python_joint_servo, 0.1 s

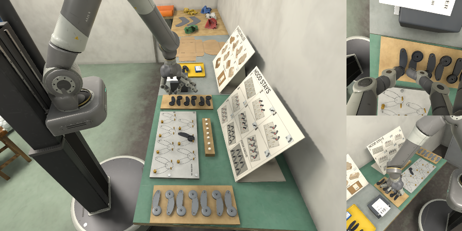R joints -10 31 10 119 -20 36 33, 505 153 880, 2 0 -100, 97 -23 2, 7, tips 0 -17 176, 30 124 158, 0 14 178, -30 125 157. Torso joints 771. Base. Camera 307 -674 1485, 16 71 -68, 96 -27 -6
arm.servo_j([-0.178, 0.533, 0.182, 2.069, -0.357, 0.629, 0.575])
arm.gripper.move(0.007)
arm.move_thumb(0.000, -0.017, 0.176)
arm.move_index(0.030, 0.124, 0.158)
arm.move_middle(0.000, 0.014, 0.178)
arm.move_ring(-0.030, 0.125, 0.157)
torso.move(0.771)
base.move(0.000, 0.000, 0.000)

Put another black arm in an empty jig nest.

arm.servo_j([-0.193, 0.582, 0.165, 2.063, -0.355, 0.578, 0.608])
arm.move_index(0.030, 0.124, 0.157)
arm.move_ring(-0.030, 0.126, 0.157)
